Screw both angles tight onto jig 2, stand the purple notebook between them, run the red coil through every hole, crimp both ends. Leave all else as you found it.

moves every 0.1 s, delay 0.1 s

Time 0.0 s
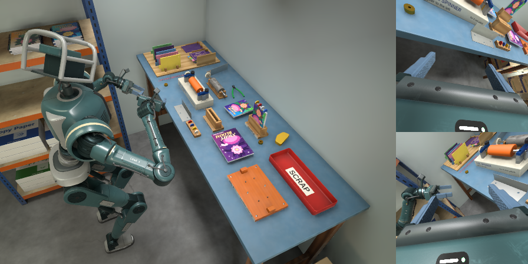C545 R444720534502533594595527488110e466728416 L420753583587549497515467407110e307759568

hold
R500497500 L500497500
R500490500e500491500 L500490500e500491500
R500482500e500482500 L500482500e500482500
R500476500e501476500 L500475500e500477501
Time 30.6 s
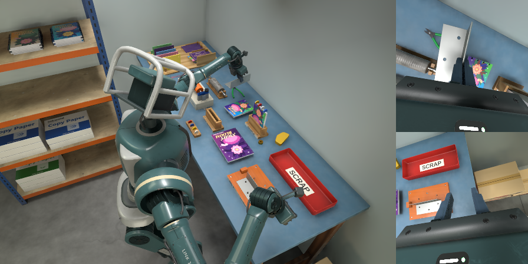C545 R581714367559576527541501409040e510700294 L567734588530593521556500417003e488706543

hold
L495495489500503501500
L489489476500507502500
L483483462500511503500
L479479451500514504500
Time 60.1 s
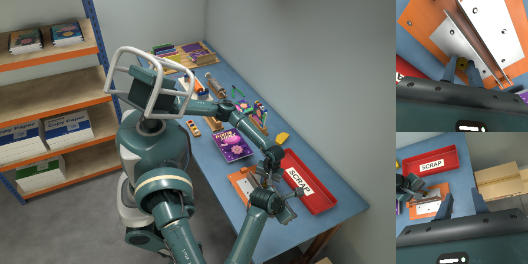C545 R581714367559576527541501409040e510700294 L578765426500600501425500566025e533701485

L500499498500560500500
L500499498500560500500
L500499498500560500500
L500499498501559500500
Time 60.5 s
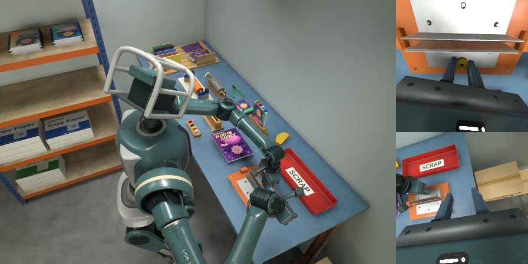C545 R581714367559576527541501409040e510700294 L578765426500600500501500600025e533699485

L500499499501555500500
L500499499500548500500
L500499499500530500500
hold
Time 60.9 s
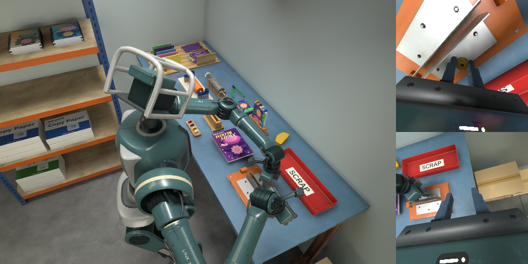C545 R581714367559576527541501409040e510700294 L578765426500600500562499578025e533698485

hold
hold
L500499499500490500510
L500499499500478500507
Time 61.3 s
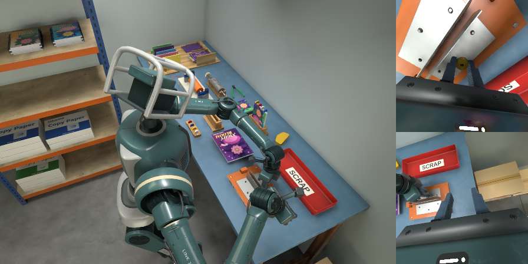C545 R581714367559576527541501409040e510700294 L578765425501600500559500581031e533698485

L500500500500462500500
L500501501500449500500
L500501501500441500500
L500500501500439500500
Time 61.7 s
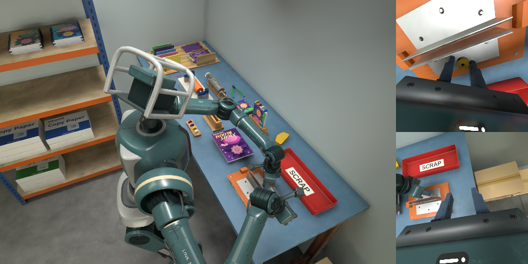C545 R581714367559576527541501409040e510700294 L578765425501600501496499600032e533699485

L499500500500439500500e498507501
L499500500500440500500
L500501500500440500500
L501500500499440500500
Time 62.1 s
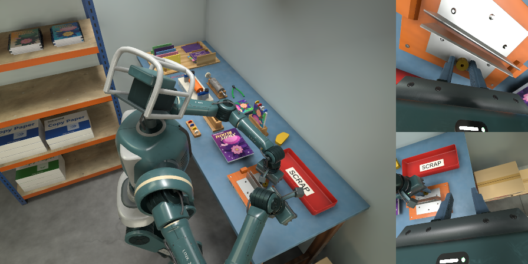C545 R581714367559576527541501409040e510700294 L578765425500600501421499561032e533701485

L500500500499440500500
L500500500500439500500
L500500500500439500500
L500500500500440500500
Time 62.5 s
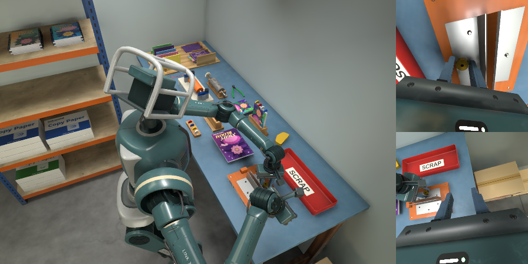C545 R581714367559576527541501409040e510700294 L578765425500600500402500478032e532703485

L500500500500440500500
L500500500500440500500
L500501500500440500500e497509500
L500500500500439499500
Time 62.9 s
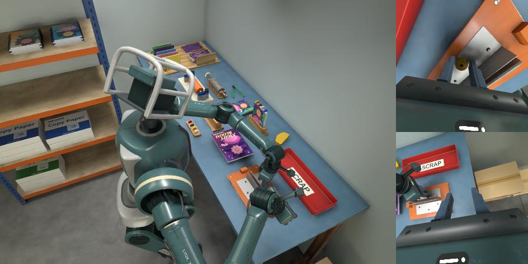C545 R581714367559576527541501409040e510700294 L578765425500600500454500411032e532706485

L499500500500439500500
L500500500500440500500
L500500500500440500500
L500500500500440500500
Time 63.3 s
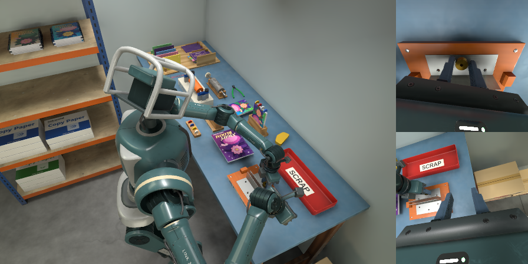C545 R581714367559576527541501409040e510700294 L578765425500600500539500408032e531708484

L500500500500440500500
L500500500500440500500
L500501500500439500500
L500501500500440500500e496511497
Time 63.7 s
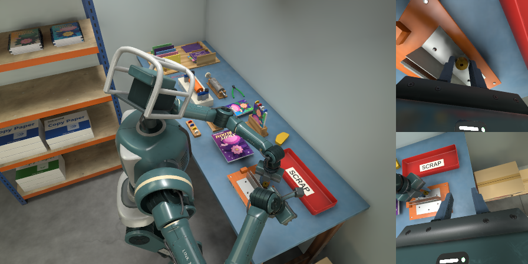C545 R581714367559576527541501409040e510700294 L578765425500600500596500470032e530711483

L500500500500447500500
L500500500500458500468
L500500500500484499500
L500500501500511500500
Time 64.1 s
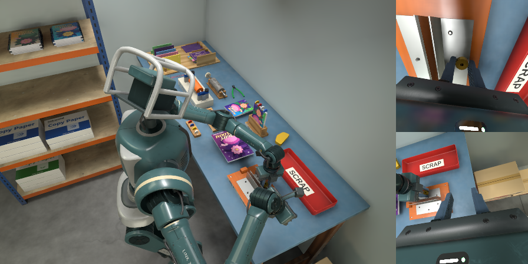C545 R581714367559576527541501409040e510700294 L578765425501600500597499526026e529714482

L500500500500536500500
L500500500500552500500
L500500500500559500500
L501500500500560500500
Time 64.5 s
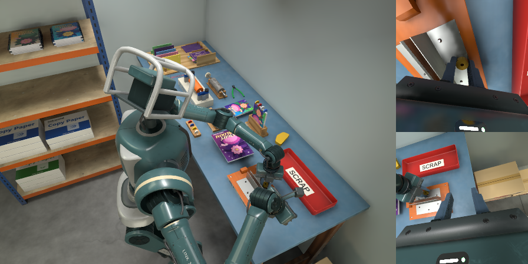C545 R581714367559576527541501409040e510700294 L578765425500600500592500462025e530711484

L501500500500560500500
L501500500500560500500
L501500500501560499500
L501500500500560499500
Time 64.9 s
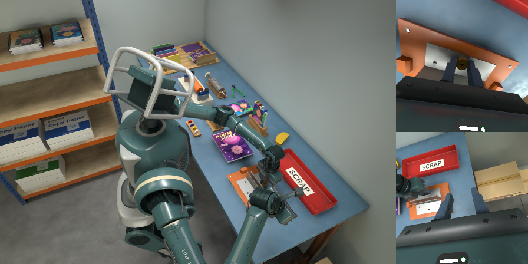C545 R581714367559576527541501409040e510700294 L578765425500600500530500405025e531708485

L501500499500560500500
L501500499500560500500
L501500499500560500500
L501500499500560500500
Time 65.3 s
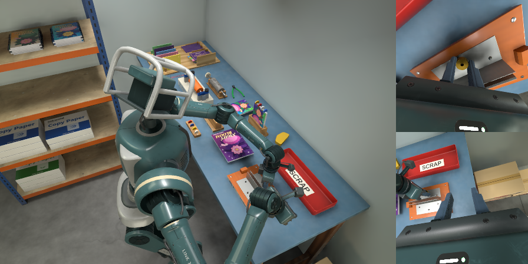C545 R581714367559576527541501409040e510700294 L578765426500600500447500415025e532705485

L501500499500560499500
L501500498500560499500
L501500498500560500500
L501500498500560500500
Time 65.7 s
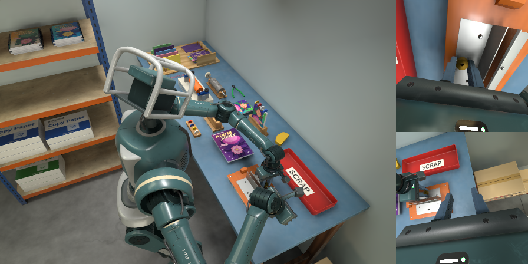C545 R581714367559576527541501409040e510700294 L578765426500600501401500485025e532703485

L501500498500560500500
L500500498500560500500
L500500498500560500500
L500500498500560500500
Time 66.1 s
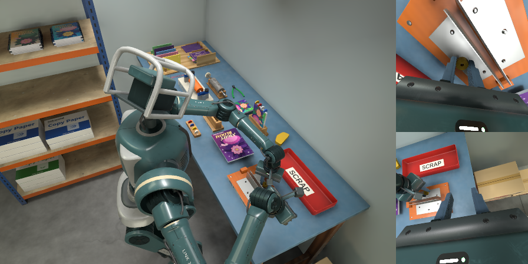C545 R581714367559576527541501409040e510700294 L578765426500600501425500566025e533701485

L500500498500560500500
L500500498500560500500
L500500498500560500500
L500500498501560500500
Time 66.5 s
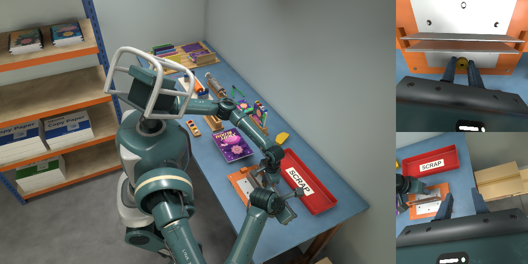C545 R581714367559576527541501409040e510700294 L578765426500600500501500600025e533699485

L500500499501556500500
L500500499500548500500
L500500499500529500500
L500500499500511500500
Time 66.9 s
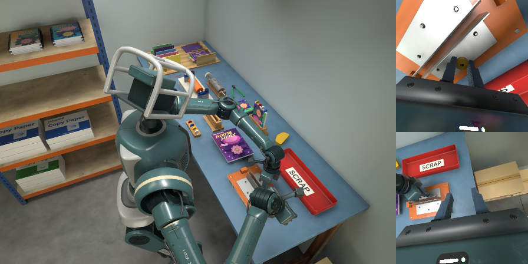C545 R581714367559576527541501409040e510700294 L578765426500600500562499579025e533698485

hold
hold
L500500499500491500510
L500500499500479500507
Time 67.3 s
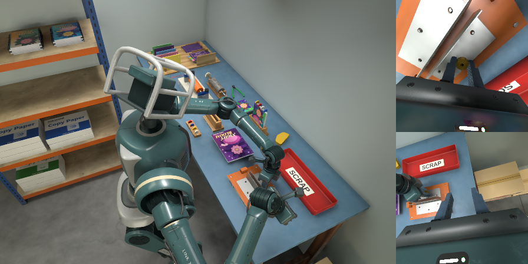C545 R581714367559576527541501409040e510700294 L578765425500600500560499580029e533698485

L500500500500462500500e499505500
L500500501500449500500
L500500501500443500500
L500500500500441500500
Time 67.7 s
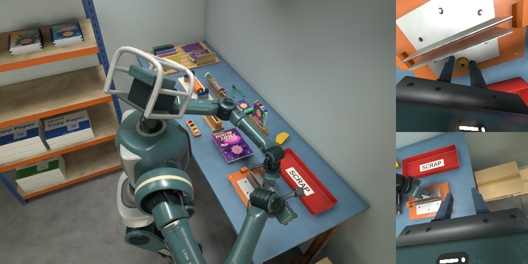C545 R581714367559576527541501409040e510700294 L578765425500600501498499600032e533700485

L500500500500441500500
L500501500500441500500
L500500500500441499500
L500500500500442499500
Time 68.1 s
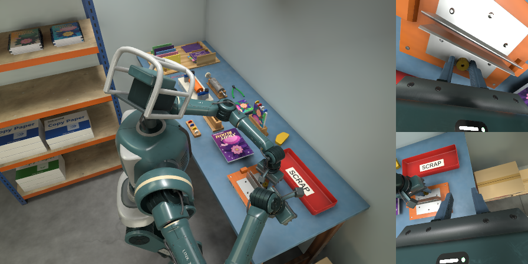C545 R581714367559576527541501409040e510700294 L578765425500600501423500564032e533701484

L500500500499442500500
L500500501499441500500
L500500501500441500500e498508500
L500500500500441500500
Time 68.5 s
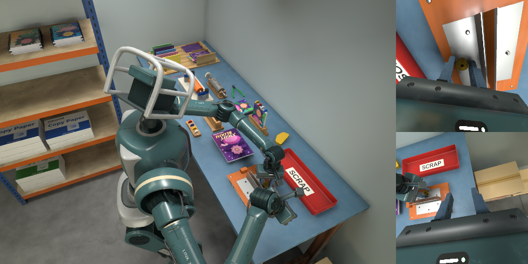C545 R581714367559576527541501409040e510700294 L578765426500600501401500485032e532703485

L500501499500441500500
L500500500500441500500
L500500500500442500500
L500500500500442499500
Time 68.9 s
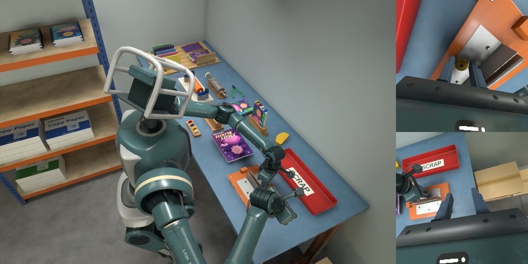C545 R581714367559576527541501409040e510700294 L578765425500600500446500416032e532705484

L499501500500441499500
L500500500499441500500
L500500500499441500500
L500500500500441500500
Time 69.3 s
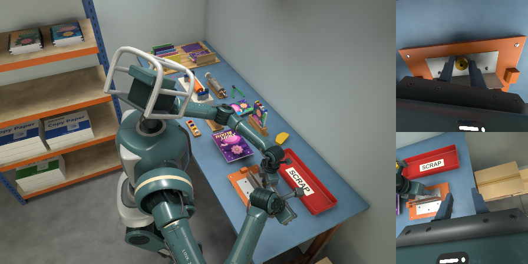C545 R581714367559576527541501409040e510700294 L578765425500600500528500404032e531708484

L500500500500442500500
L500500500500442500500e497510497
L500500500500441500500
L499501500500442500500
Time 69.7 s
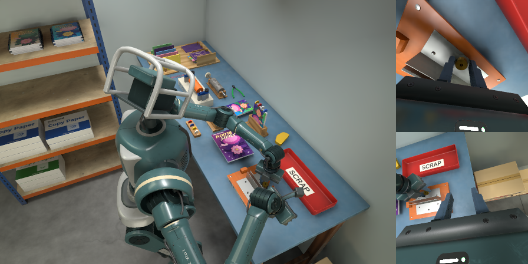C545 R581714367559576527541501409040e510700294 L578765425500600500591500458032e530711483

L500500500500448500500
L500500500500459500468
L501500500500484500500
L500500500500511500500
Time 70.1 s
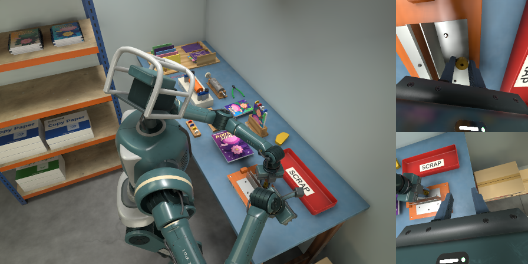C545 R581714367559576527541501409040e510700294 L578765425501600500599499511025e529713483

L500500500500535500500
L500500500500551500500
L500500500500557500500
L501500500500558500500
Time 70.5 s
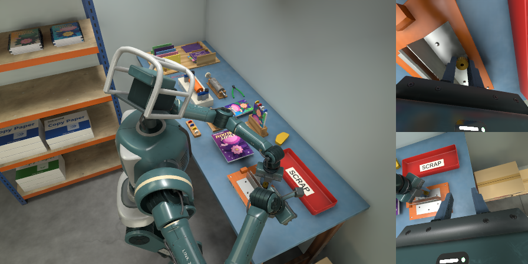C545 R581714367559576527541501409040e510700294 L578765425501600500587500450024e530711484

L501500500500558500500
L501500500500559500500
L501500500500558500500
L501500499500558500500
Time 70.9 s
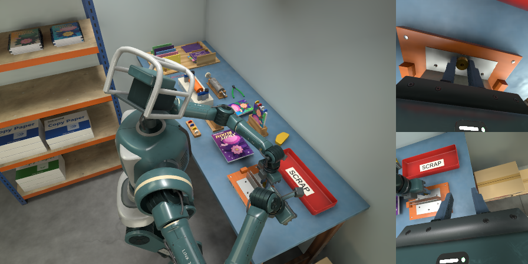C545 R581714367559576527541501409040e510700294 L578765425500600500520500402024e531708485

L501500499501558500500
L501500499500559500500
L501500499500559499500
L501500499500558499500
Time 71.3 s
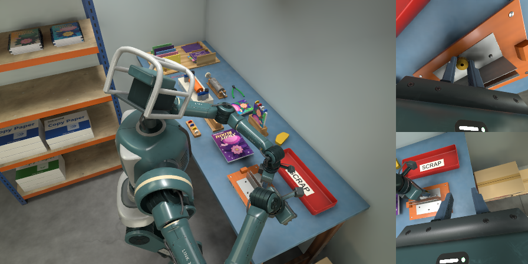C545 R581714367559576527541501409040e510700294 L578765426500600500440500420024e532705485

L501500498500558500500
L501500498500559500500
L501500498500559500500
L501500498500559500500
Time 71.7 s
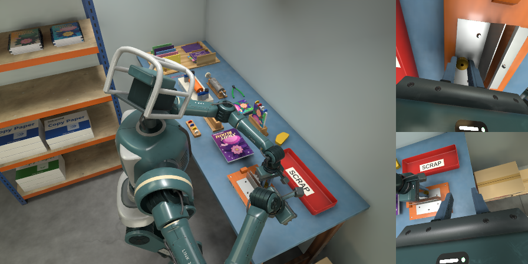C545 R581714367559576527541501409040e510700294 L578765426500600501400500491025e532702485

L500500500500491500500
hold
hold
L500500500500496500500
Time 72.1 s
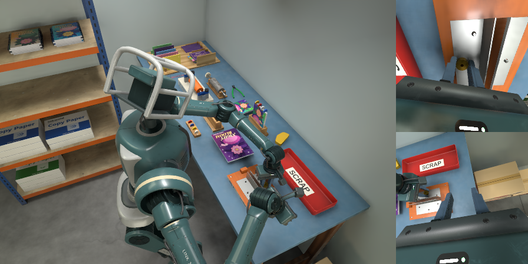C545 R581714367559576527541501409040e510700294 L578765426500600501401500483025e532702485

hold
L500500500500499500512
hold
hold
hold
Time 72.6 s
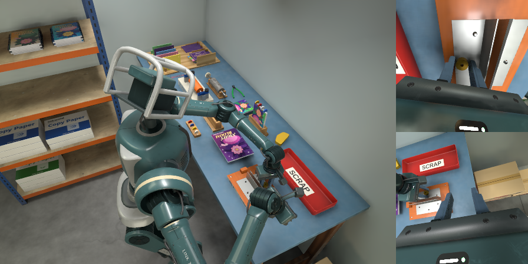C545 R581714367559576527541501409040e510700294 L578765426500600501402500483036e532702485

L500499500
L500491500
L500480500
L500468500
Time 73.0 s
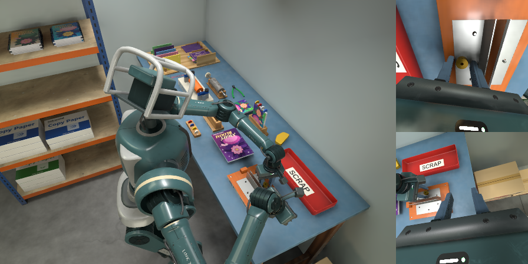C545 R581714367559576527541501409040e510700294 L578761426500600500402500482036e533700485

L500462500
L500466500
L500476500
L500487500
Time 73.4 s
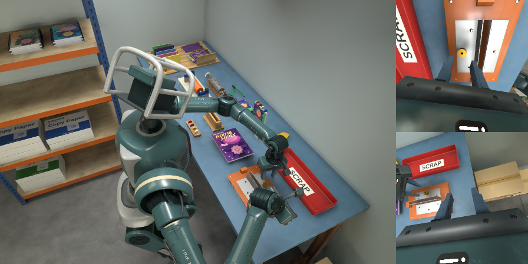C545 R581714367559576527541501409040e510700294 L578748426500600501402500482036e534694486

hold
hold
hold
B500502503
B500506512
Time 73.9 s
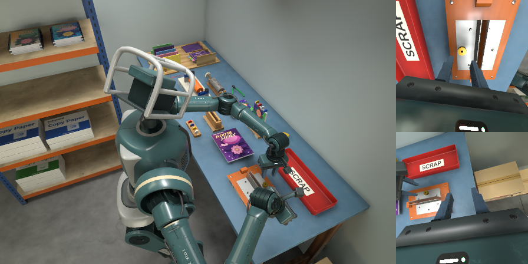C545 R581714367558576527541501409040e511700294 L578747426500600501402500482036e534693487

B500513525
B499519538
B499525549
B499530558
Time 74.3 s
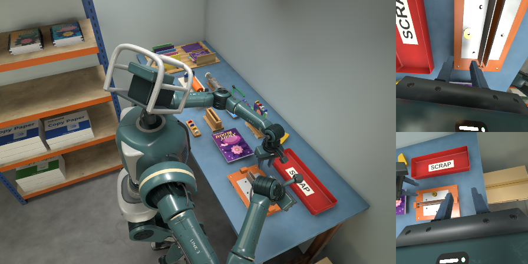C545 R584714387555576533550501414040e521700307 L575747446500600501404500472036e524693501

B498534565
B498535568
B498535569
B498534567
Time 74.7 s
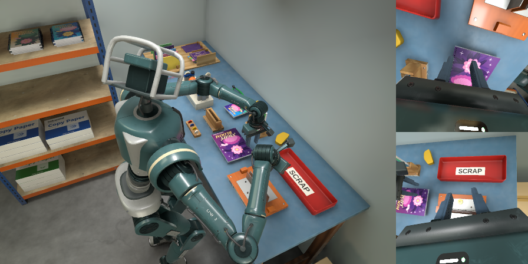C545 R583714428548576543566501425040e538700337 L563747483500600500411500454036e503693527

B498532562
B498528554
B499522544
L500500499 B499516533
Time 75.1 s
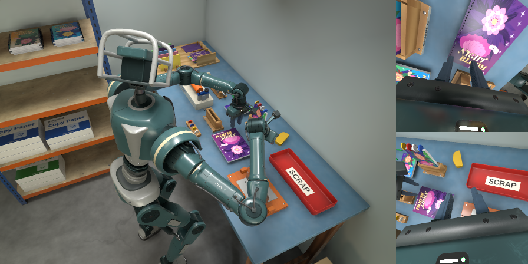C545 R576714460540577550578501437040e546700363 L548747511500600500420500440036e481693546

B500510520
hold
hold
hold
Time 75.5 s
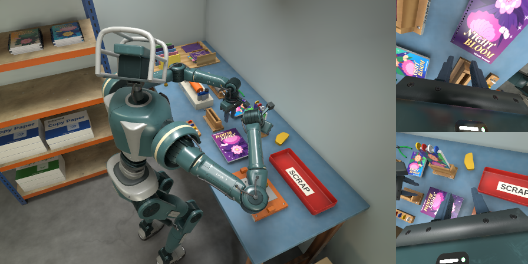C545 R575714467539576552580501440040e548700369 L544747517500600500422500437036e476693549

hold
hold
L492497509500493500506
L484493519500484500500
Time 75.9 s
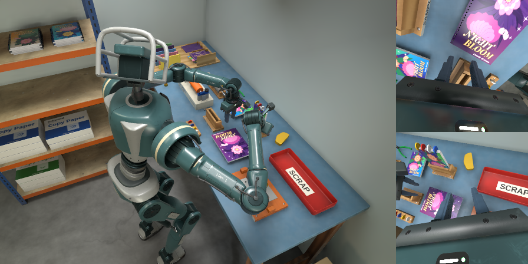C545 R575714466538576552580501440040e548700368 L543746518499600501424500435042e475693550

L473488532500475500500
L466485540500469500500
L463484544500466500500
L462485545500466500500
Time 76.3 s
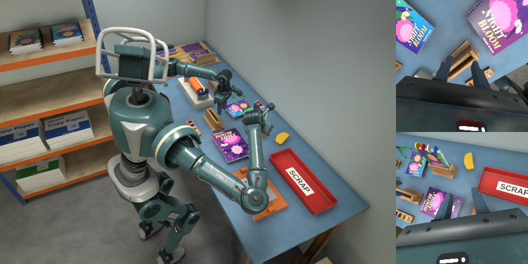C545 R575714467538576552580501440040e548700368 L530741534500600500457500410042e461692564

L461488546500466500500
L461491546500465500500
L461495546500463500500
L461497546500461501500
